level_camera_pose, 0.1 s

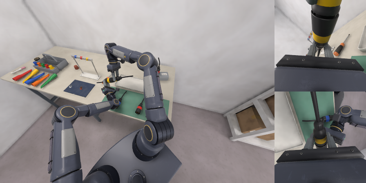R -171 527 535, 4 93 -38, -37 -34 -87, 37. L -275 582 553, -42 -18 89, 47 80 38, 24. Camera 1531, 0 79 61, 100 0 0
R457632384504593462463466413037 L431646388458482589547580538024

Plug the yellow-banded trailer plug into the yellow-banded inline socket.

R453633384501593463464465413026 L437643388462480590548580537000
